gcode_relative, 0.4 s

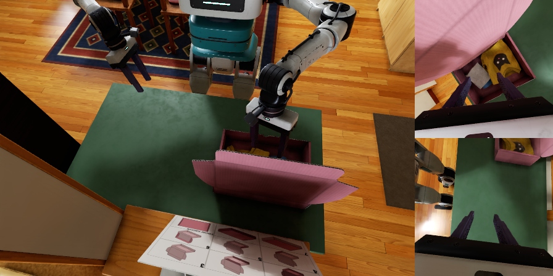R 418 -241 197, 13 31 -94, 99 -7 11, 58. L 627 257 228, 17 11 -98, -40 -90 -17, 77. Base. Camera 986 180 903, -46 -15 -87, -22 97 -5

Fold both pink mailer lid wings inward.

T1 G91 G1 X22.8 Y46.9 Z34.5 A-1.9 B-3.8 C-0.6 S53.6
T2 G91 G1 X0.0 Y34.0 Z27.7 A5.5 B-1.7 C-11.8 S70.0
